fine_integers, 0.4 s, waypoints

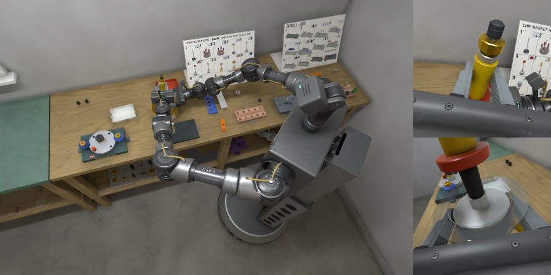R 768 5 132, 70 68 -21, 70 -71 0, 87. L 765 2 259, 63 -75 -21, -77 -64 -3, 28. Base. Camera 147 602 1244, 23 -42 -88, -84 -55 4
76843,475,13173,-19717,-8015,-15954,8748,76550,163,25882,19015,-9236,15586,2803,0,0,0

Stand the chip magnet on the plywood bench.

76698,449,12758,-19734,-8049,-15939,10848,76442,157,26339,18945,-9155,15591,0,-1,0,1
